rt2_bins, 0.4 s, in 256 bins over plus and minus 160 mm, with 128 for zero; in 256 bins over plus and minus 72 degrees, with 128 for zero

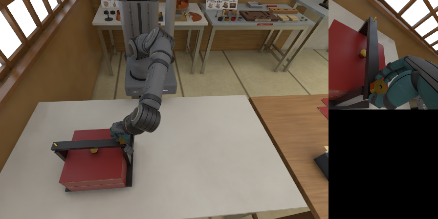R 528 -80 214, 0 0 -100, -57 -82 0, 25, tips 13 18 104, 22 55 106, 5 57 105. Base. Camera 840 23 754, -63 9 -77, 10 99 4

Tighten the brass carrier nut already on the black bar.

0 128 128 129 128 128 212 131 127 126 128 127 137 127 128 134 128 128 128 128
